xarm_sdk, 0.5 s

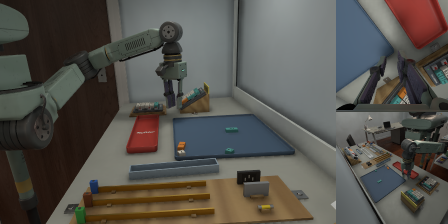R 634 254 70, 0 1 -100, -75 66 0, 25. Base. Camera 561 -579 288, 5 96 -29, 100 -7 -6
arm.set_servo_cartesian([634.2, 254.0, 69.9, 179.8, 0.4, -131.2])
arm.set_gripper_position(178)
base.move(0.0, 0.0, 0.0)

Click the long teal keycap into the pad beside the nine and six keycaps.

arm.set_servo_cartesian([720.5, 161.8, 68.1, 179.9, 0.3, -163.5])
base.move(0.1, 0.0, 0.0)
